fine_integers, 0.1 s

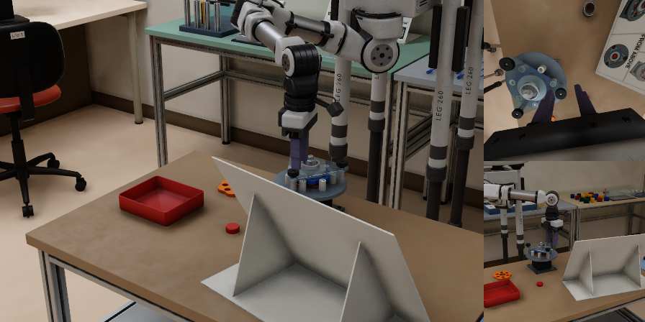R 730 54 953, 0 1 -100, 98 22 0, 39. Base. Camera 2000 778 1591, -75 -52 -40, -56 83 -1
73020,5402,95264,-19571,-24522,-55,3886,0,0,0

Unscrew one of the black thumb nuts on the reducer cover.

72415,3803,95064,-23263,-21062,-65,3885,-11,-8,0
